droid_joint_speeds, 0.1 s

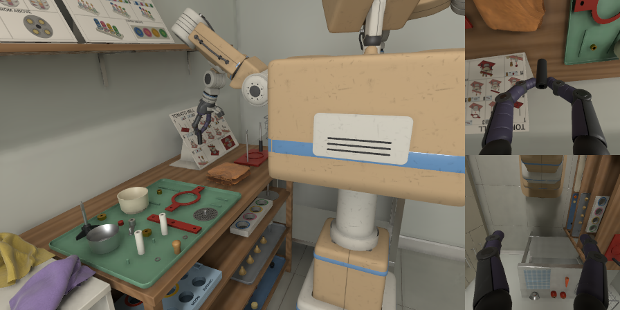R joints 141 -10 -100 90 -68 49 106, 283 15 329, 0 0 -100, 0 100 0, 126, tips 0 -74 146, 0 74 147. L joints 7 129 -31 120 -60 0 108, 210 650 219, 3 42 -91, -100 8 1, 13, tips 0 13 145, 0 -16 146. Torso joints 543. Base. Camera -769 -48 518, 83 46 -33, 47 -88 -5

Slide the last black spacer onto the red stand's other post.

[0.00, 0.00, 0.01, 0.01, 0.00, -0.01, 0.01, 0.00, 0.000, 0.000, 0.000, 0.000, 0.000, 0.000, -0.41, -0.10, 0.51, -0.32, 0.30, 0.04, -0.95, 1.00, 0.000, 0.000, 0.000, 0.000, 0.000, 0.000, 0.001, 0.000, 0.000, 0.00]
